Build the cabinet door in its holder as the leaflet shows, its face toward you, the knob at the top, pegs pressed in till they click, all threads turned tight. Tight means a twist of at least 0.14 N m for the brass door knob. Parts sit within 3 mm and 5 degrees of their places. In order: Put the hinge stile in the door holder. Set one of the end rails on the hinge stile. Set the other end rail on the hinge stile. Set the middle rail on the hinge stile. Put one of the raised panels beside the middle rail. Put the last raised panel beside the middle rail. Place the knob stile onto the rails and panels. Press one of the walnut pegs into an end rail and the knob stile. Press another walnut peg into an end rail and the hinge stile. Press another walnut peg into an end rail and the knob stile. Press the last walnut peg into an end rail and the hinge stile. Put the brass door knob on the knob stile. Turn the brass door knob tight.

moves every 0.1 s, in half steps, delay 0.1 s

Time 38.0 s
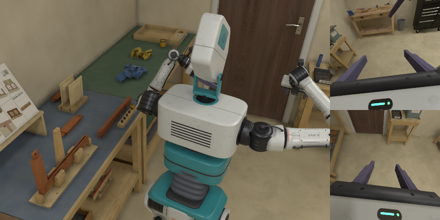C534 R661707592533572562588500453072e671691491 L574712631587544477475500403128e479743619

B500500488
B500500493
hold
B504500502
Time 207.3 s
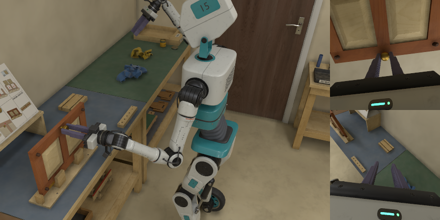C534 R456691738438574475462499592044e545700748 L392729547405500532468501405029e514771548

hold
L498500502475500511500
L498500502445500522500
L498500502422500527500
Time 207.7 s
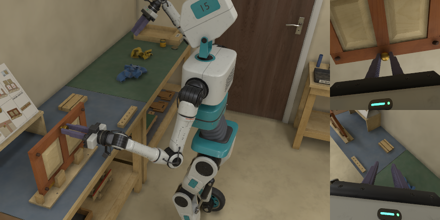C534 R456691738438574475462499592044e545700748 L392729547405500532468493406029e514770547

L498500502408500531500
L498500502399500534500
L498500502397498536500e525478443
L498500502399498536500
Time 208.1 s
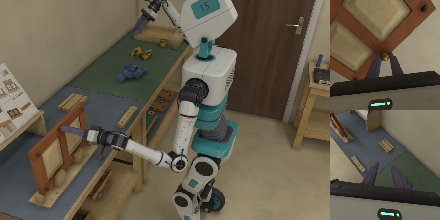C534 R456691737438574475462499592044e545700748 L392729547405500533479423440029e520766533

L498500502399500534500
L498500502397500534500
L498500502397500536500e515458439
L498500502399500534500
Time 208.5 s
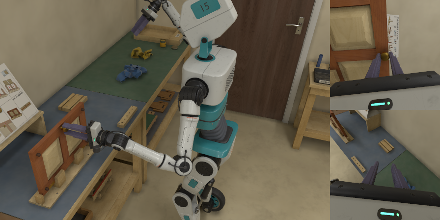C534 R456691737438574475462499592044e545700748 L392729547405500532501400502029e524761524

L496500502399500534500e509446439
L496500502399500534500
L498500502399500534500e504438446
L498502502397500534500
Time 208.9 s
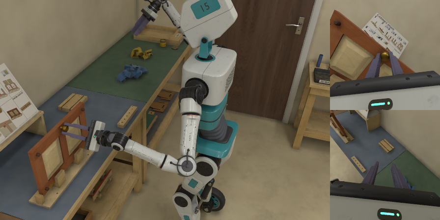C534 R456691737438574475462499592044e544700748 L392729547405500532524433570029e527750512

L498502502397500532500
L496502502399500532500
L496500502399500534500
L496500502399500534500
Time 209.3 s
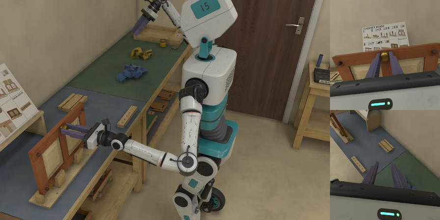C534 R456691737438574475462499592044e545700748 L392729547405499532532518593029e527738502

L496500502399498534500e497492496
L496500502397498534500e498500500
L496500502399498534500e498502502
L496500502399500534500e498502502
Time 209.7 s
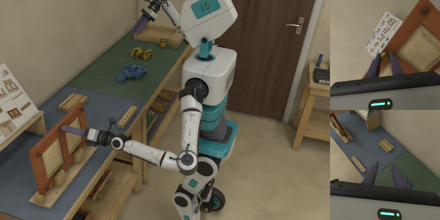C534 R456691737438574475462499592044e545700748 L392729547405500532520578559029e527736501

L496500502399500534500e498504502
L496500502399500534500e498504502
L496500502401500533500
L496500502416500528500e498504502
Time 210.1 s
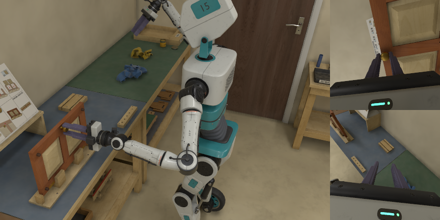C534 R456691737438574475462499592044e545700748 L392729547405500532495599487029e527736501

L496500502435500522500
L496500502464500514500
hold
hold
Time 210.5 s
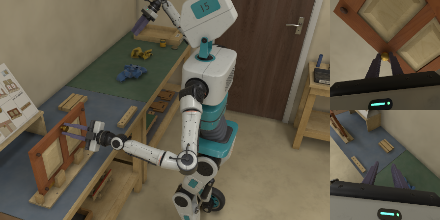C534 R456691737438574475462499592044e545700748 L392729547405500532480579442029e527736501

L500500500500500500500
hold
hold
hold
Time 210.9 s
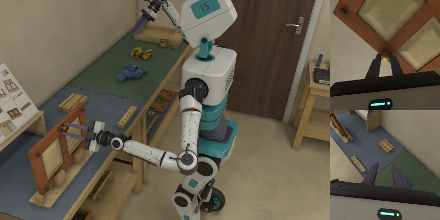C534 R456691738438574475462499592044e545700748 L392729547405499532480579442029e527736501

L498500502500500500510
hold
hold
hold
L500500498502500498500
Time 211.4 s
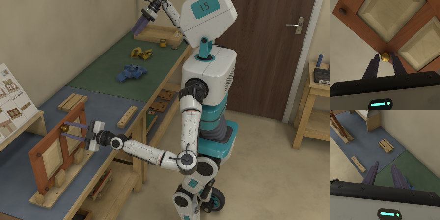C534 R456691738438574475462499592044e545700748 L392729547405499532480579442039e526736501

L500500500521498490500
L498500502546498483500
L498500502574498475500
L500500500592500469500
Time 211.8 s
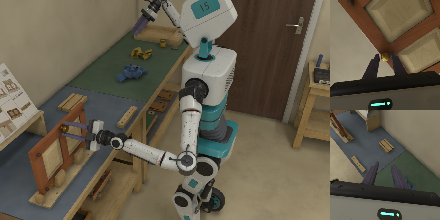C534 R456691738438574475462499592044e545700748 L391729547405500531488592463039e526738503

L500500500601500468500
L500502498603500466500
L500502500603500466500
L500500500601498466500e491560557
